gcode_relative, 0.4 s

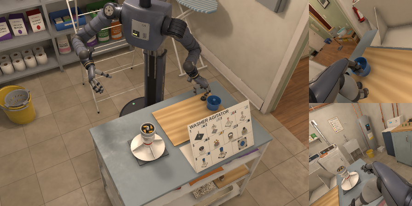R 503 -34 290, -12 88 -47, 99 13 0, 96, tips 15 -12 123, 21 106 124, 4 106 125, -13 107 122, -28 104 102. L 174 463 120, 8 1 -100, 26 -97 1, 45, tips 15 -17 124, 24 -77 125, 6 -78 125, -10 -41 66, -22 -39 60. Base. Camera 1506 731 1455, -62 -28 -73, -43 90 2

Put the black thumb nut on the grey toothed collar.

T2 G91 G1 X-62.8 Y10.8 Z-48.2 A-0.4 B3.7 C10.6 S46.1
